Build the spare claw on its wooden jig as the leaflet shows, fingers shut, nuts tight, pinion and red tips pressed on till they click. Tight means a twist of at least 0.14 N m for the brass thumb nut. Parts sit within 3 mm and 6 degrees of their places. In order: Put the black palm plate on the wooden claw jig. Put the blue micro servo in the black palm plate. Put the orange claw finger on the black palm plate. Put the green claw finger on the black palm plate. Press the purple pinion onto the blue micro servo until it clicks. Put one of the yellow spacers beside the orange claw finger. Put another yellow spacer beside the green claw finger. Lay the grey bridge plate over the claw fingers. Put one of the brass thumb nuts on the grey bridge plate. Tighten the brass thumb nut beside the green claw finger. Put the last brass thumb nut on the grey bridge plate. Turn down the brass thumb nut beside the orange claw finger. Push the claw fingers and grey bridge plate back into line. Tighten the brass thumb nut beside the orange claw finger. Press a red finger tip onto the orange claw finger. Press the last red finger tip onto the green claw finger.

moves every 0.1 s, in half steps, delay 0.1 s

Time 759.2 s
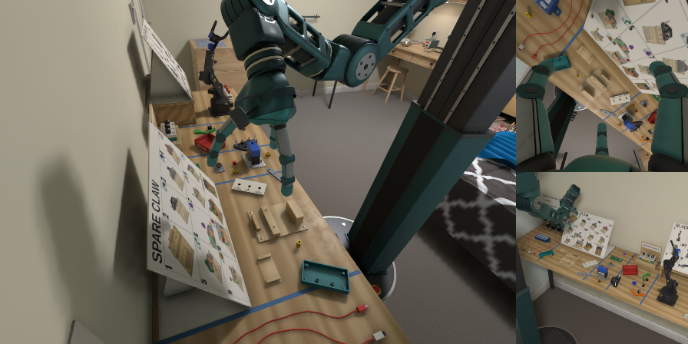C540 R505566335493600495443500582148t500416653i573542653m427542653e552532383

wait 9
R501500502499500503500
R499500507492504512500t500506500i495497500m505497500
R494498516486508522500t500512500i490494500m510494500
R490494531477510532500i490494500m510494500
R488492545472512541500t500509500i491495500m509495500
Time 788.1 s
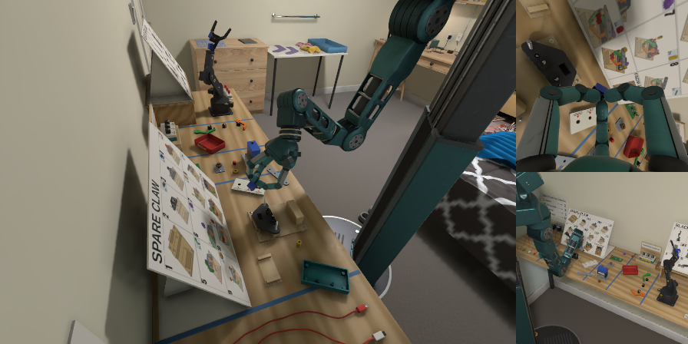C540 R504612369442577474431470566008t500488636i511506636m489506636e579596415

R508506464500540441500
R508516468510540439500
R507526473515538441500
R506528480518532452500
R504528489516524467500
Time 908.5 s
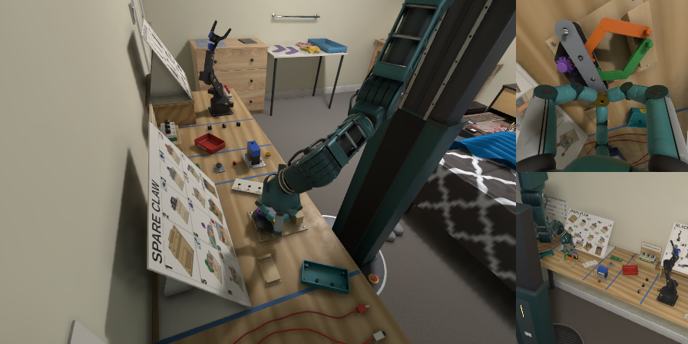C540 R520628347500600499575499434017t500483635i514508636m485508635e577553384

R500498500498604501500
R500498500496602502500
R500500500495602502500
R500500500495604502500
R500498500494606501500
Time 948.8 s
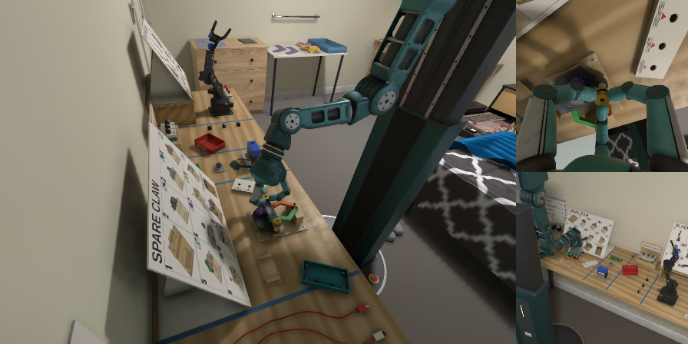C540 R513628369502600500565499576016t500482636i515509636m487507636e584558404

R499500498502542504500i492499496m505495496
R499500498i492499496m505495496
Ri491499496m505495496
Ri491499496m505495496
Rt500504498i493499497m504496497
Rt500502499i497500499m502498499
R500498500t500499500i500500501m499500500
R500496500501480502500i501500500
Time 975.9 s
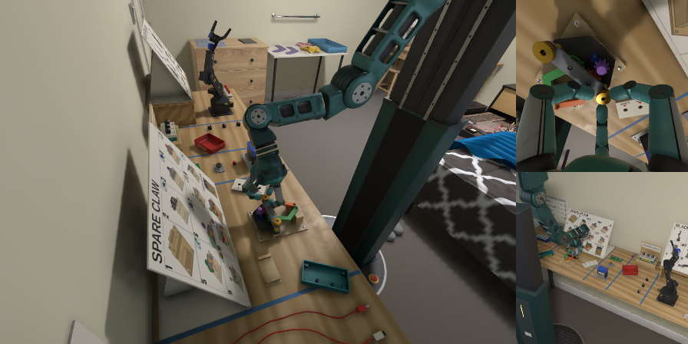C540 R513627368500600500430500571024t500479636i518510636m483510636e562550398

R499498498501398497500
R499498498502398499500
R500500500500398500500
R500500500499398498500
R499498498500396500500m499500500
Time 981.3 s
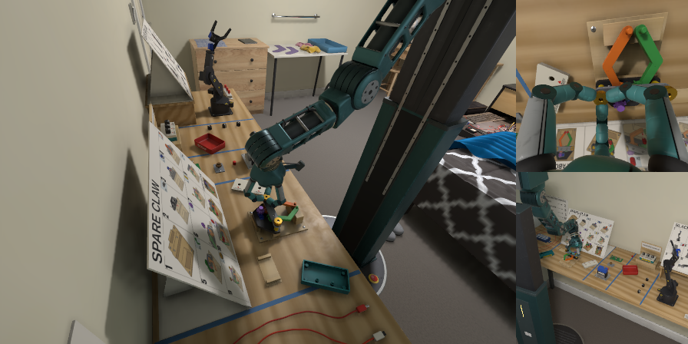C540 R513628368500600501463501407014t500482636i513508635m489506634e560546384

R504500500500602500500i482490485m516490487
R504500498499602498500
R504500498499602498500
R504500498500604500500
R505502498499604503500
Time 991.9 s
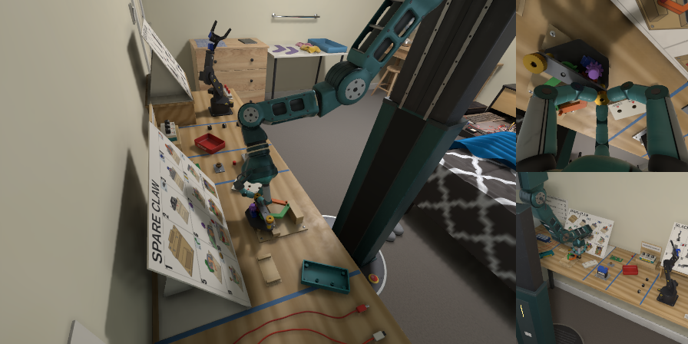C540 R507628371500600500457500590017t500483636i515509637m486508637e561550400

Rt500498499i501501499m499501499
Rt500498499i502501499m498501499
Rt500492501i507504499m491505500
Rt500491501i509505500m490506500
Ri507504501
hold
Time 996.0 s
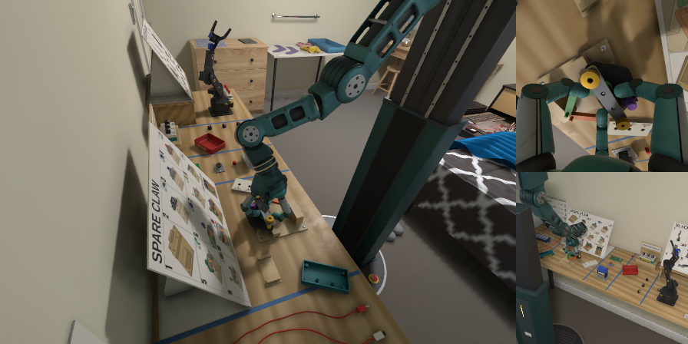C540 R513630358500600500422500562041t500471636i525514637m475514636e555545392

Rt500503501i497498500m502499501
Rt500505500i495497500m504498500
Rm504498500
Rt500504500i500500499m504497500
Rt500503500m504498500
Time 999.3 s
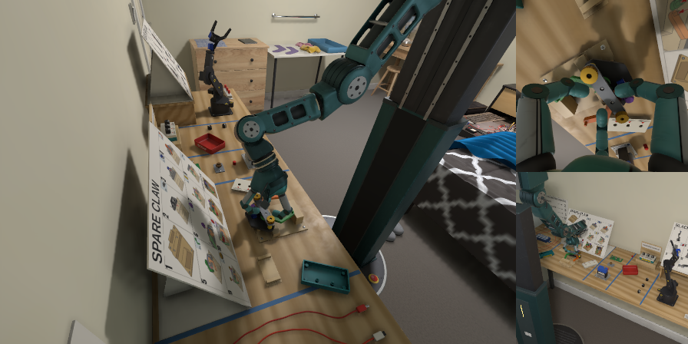C540 R513627358500600500422500562042t500471637i525515637m475515636e557546392

R516484530500506500500
R526492548500510500500
R532500560500510500500
R534504566500512500500
R532506562502510499500
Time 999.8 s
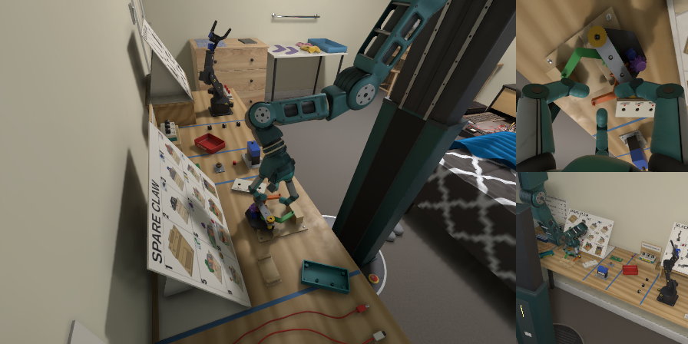C540 R520624372500600499427501569042t500471637i525515637m475515636e570554401

R528508551502508499500
R519508537503506501500
R511506524501506502500
R506504513
R502502505
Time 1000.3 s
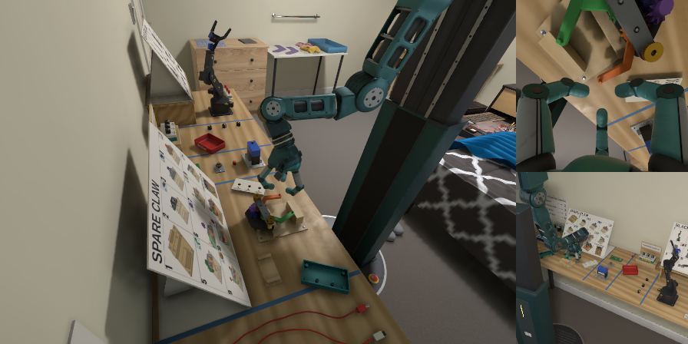C540 R525626381499600500431500573042t500471637i525515637m475515636e577557405

hold
hold
hold
R500510500
R500520500
R500522500
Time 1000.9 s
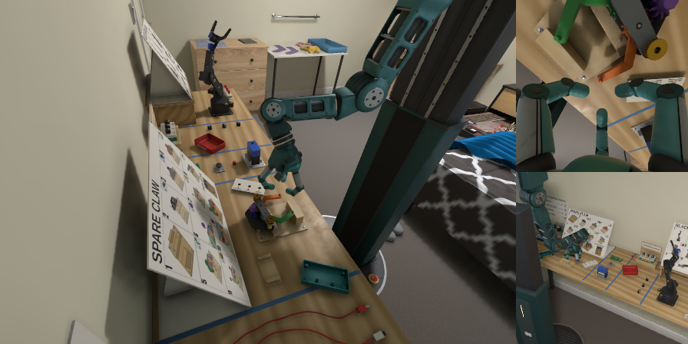C540 R525628381500600500431500573042t500471637i525515637m475515636e577557405

R500518500
R499514498
R501508497
R504504494
R504502489
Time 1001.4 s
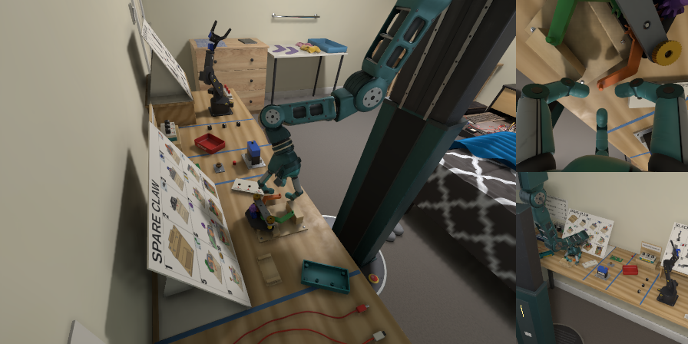C540 R526631381500600500431500573042t500471637i525515637m475515636e576556405

R503500488
R505500487
R506500489
R506500489
R504500489i499500500
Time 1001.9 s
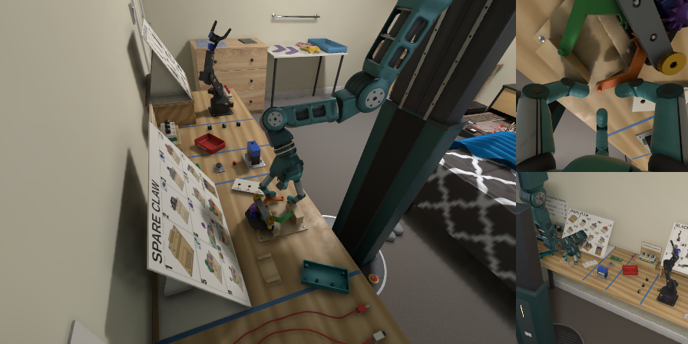C540 R527632377500600500431500573042t500471637i525515637m475515636e577557404

R504500489
R505500491
R503500492
hold
hold
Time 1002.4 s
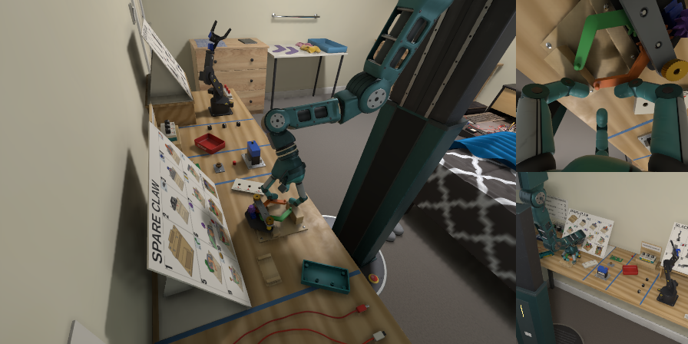C540 R528632375499600500431500573041t500471637i525514636m475515636e578557404

hold
R502500499
R505500496
R506500495
R505500496
R505500496
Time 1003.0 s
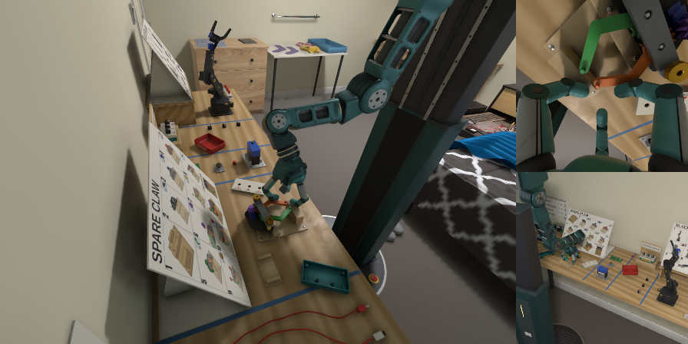C540 R529632375500600500431500573041t500471637i525514636m475515636e578557404

Ri501500500
hold
hold
R501498502
R502494504
R501486502
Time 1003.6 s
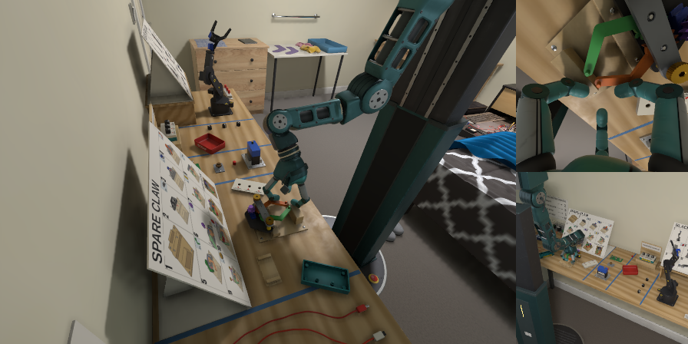C540 R529631374499600500431500573041t500471637i525514636m475515636e579557404

R500478500
R495476494
R490480487
R475484474502498499500
R463488462501494497500
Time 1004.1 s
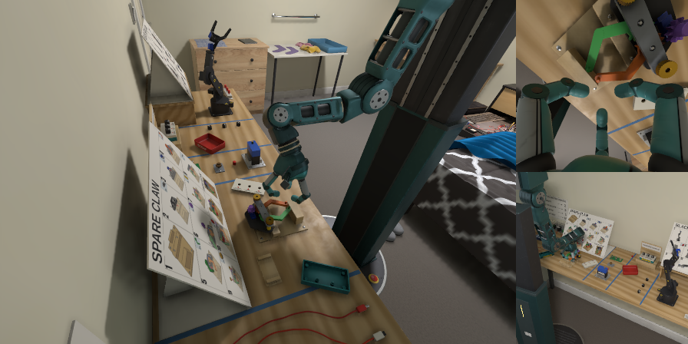C540 R528626373499600500431500573041t500471637i525514636m475515636e579557403

R456492452499490498500
R454494451500488500500
R457496454500486500500
R465498461500486500500
R475500474498488501500
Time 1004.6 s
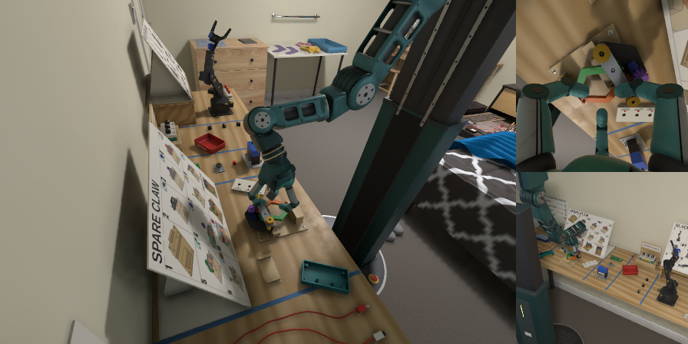C540 R517624361501600501425500566041t500471637i525514636m475515636e564551395

R486500484498492501500
R494498492500496500500
hold
hold
hold
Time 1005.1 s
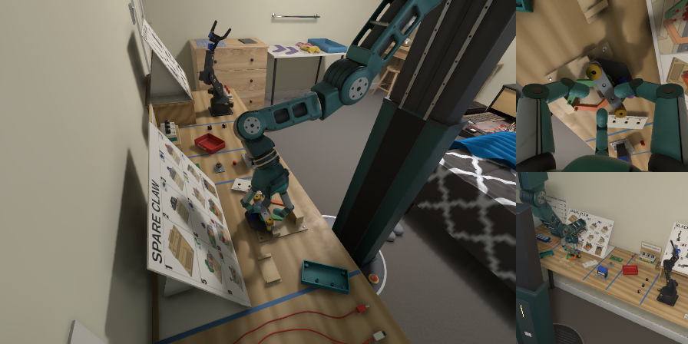C540 R514624357501600501421500561041t500471637i525514636m475515636e557547392

R498508501
R498516501498500501500
R498520501
R500518500
R500514500
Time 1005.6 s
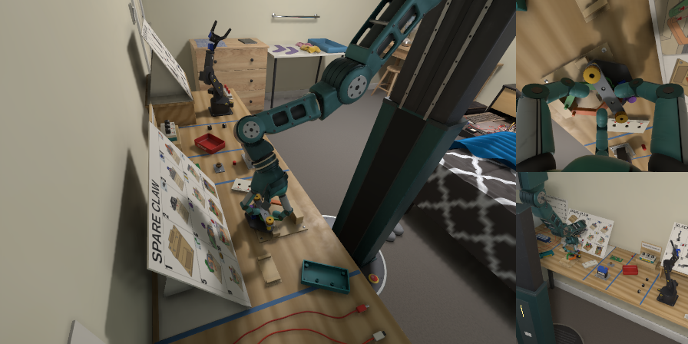C540 R513628357500600500421500561041t500471637i525514636m475515636e556546391

R499510498
R500506500
R500504500
R500504500
hold
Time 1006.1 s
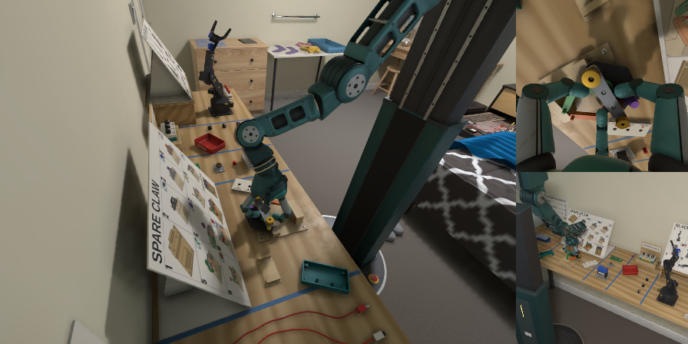C540 R513630357500600500421500561041t500471637i525514636m475515636e555545391

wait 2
R502498499t500505500i496498500m504498500
R502498499500502500500
Rt500505500i496498500m504498500
Rt500503500i496498500m504498500
Rt500503500i496498500m504498500
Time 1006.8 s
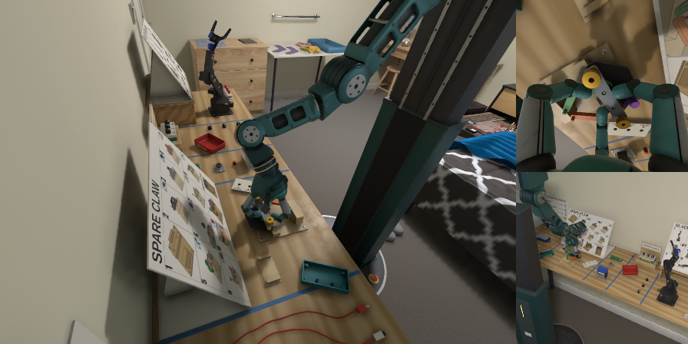C540 R513630357500600500421500561033t500476637i522513636m478513636e555545391

Rt500503500i500500499m504498500
Rt500501500i499500500m501500500
R500502500t500502498i495497497m504498497
Rt500504496i490494495m508496495
Ri490494494m508495494
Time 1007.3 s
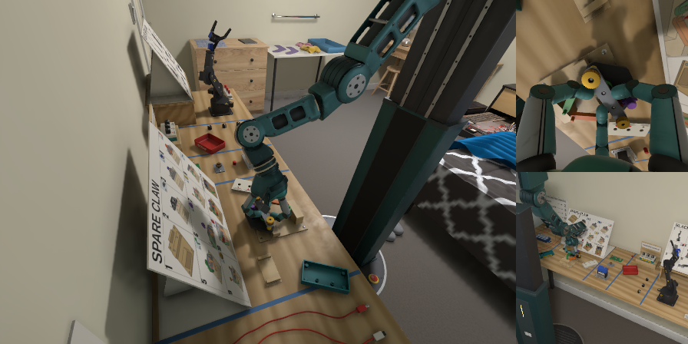C540 R513630357500600500421500562028t500478637i520512636m481511636e555545391

R500500500t500504497
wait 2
R500498500
R500496500
R500492500m507496496
R500490500
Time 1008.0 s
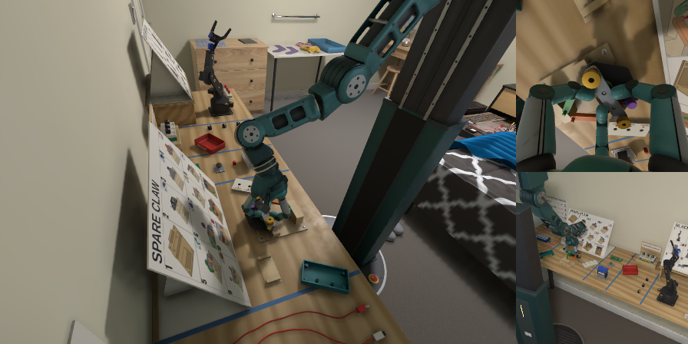C540 R513630357500600500421500561025t500480635i520512636m483510635e555545391

R500490500
R500490500
R500490500
R500492500
Ri489494494m507496495
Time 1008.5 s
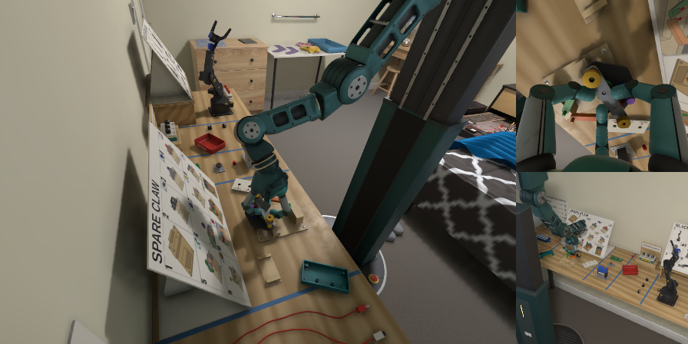C540 R513627357500600500421500561025t500480634i520512636m483510635e557546392

Rt500504498i488493493m508495494
Rt500505497i487492492m509495493
R500498500i486492491m510494493
hold
hold
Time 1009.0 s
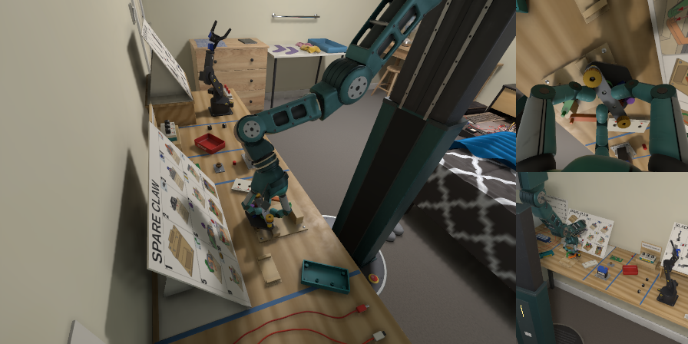C540 R513627357500600500421500562024t500481634i521512637m484509635e557546392

hold
Rt500502499i486492491m508496494
Rt500501500i487493491m506496495
R503500501499500503500i488493492
R504500500498500505500t500499500m505497496
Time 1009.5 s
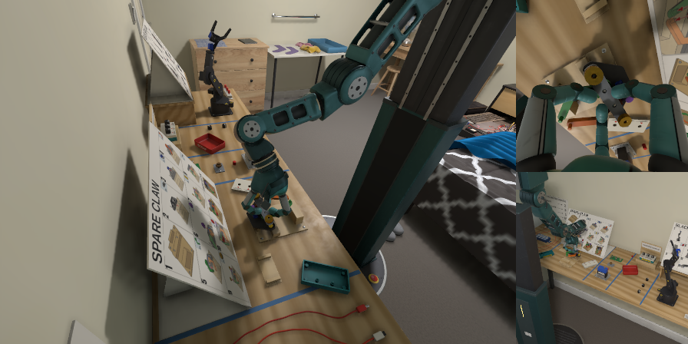C540 R513627357500600500421500561022t500483633i521512638m485509634e558547392

R511500500498502510500i489493492
R515500500497504512500i489494493
R516502502496504515500i489493492
R515502500494504516500t500501500i488493492m506497496
R515502500494504516500t500502500i487493491
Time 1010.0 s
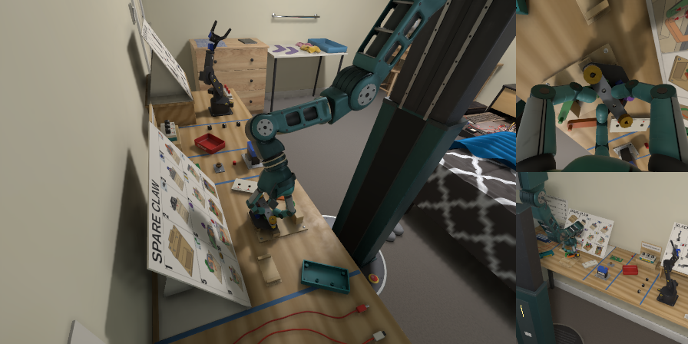C540 R516627357491600497423495563022t500482633i521512638m485509634e566552395

R515500500495504513500
R511500500496502511500
R508500499497502508500t500501499
Ri488493492
hold
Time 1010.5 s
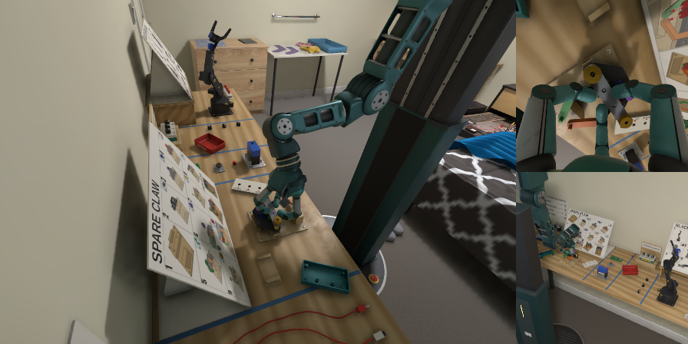C540 R519627357479598493426489566022t500482633i521512638m485509634e577556399

Rm505497497
Rt500501500
hold
R501500502496500502500
R499500503492502501500
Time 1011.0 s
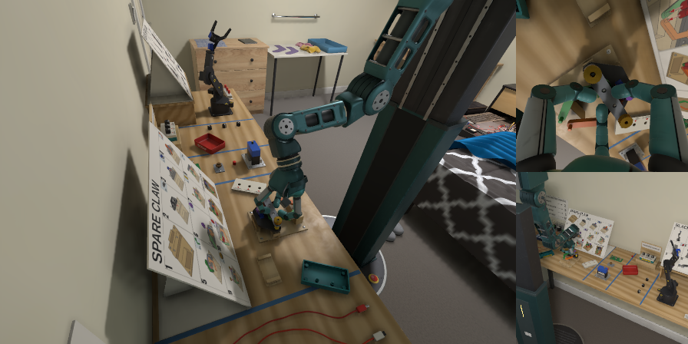C540 R519627357479598493426489566022t500482633i521512638m485509634e577556399

R499500503490502502500
R499500503492502501500
hold
R500502500498500501500
R500504500
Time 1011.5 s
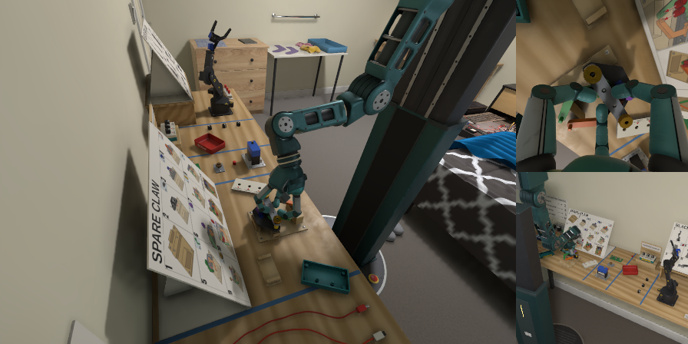C540 R519628357478597487427492568022t500482633i521512638m485509634e578557401

R500504500i489494493
R500504500
R500506500
R500508500
R500498500
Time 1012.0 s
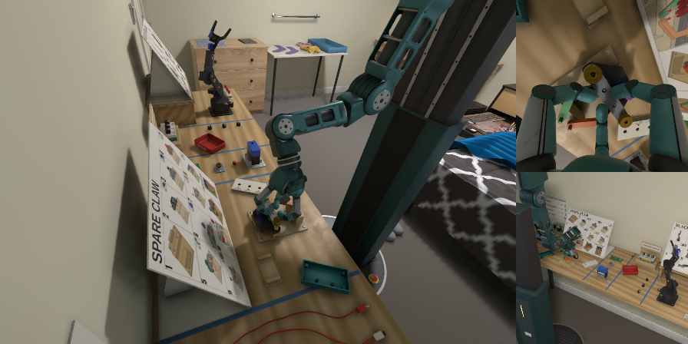C540 R519630357478597487427492568022t500483633i521512638m485509634e578557401

hold
hold
hold
hold
hold
Rt500499500
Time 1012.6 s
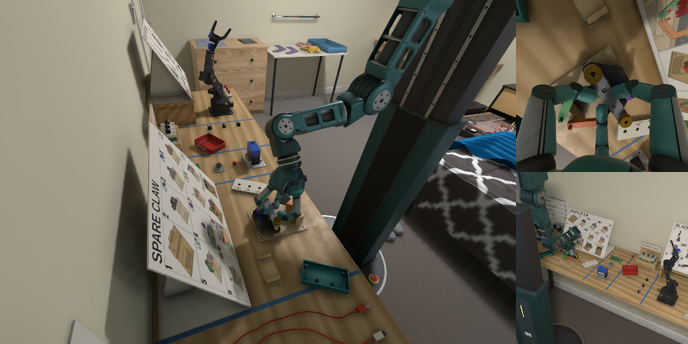C540 R519629357478597487427492568022t500483633i521512638m485509634e578557401

Rm504498497
R500500500
R500502500
R500504500t500501500i488493492m505497497
R500504500t500502499i488493491m506497496
R500502500
